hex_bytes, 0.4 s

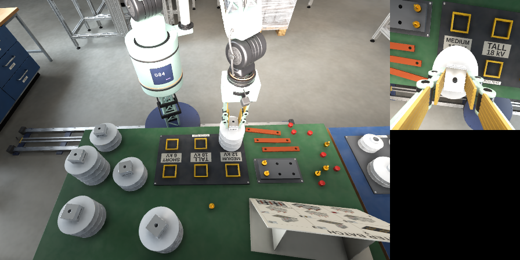R 125 670 503, 0 100 0, -100 0 1, 40. Base. Camera 852, -5 82 57, 100 6 0

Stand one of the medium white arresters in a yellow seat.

7FD7FD8D2800800800D26800800800
